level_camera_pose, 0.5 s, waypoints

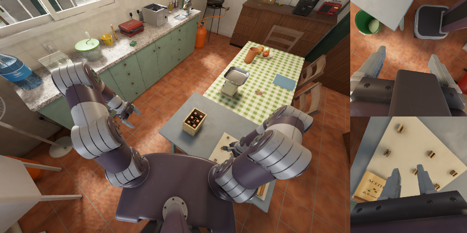R 385 826 207, -1 100 0, -18 0 98, 36. L -253 650 380, 39 92 -9, -24 0 -97, 94. Base. Camera 957, 0 85 53, 100 0 0
R596707302499600500482500598036 L437663345539592491476500403094 B500500500

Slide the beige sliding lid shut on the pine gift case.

R631714269500600500438500579036
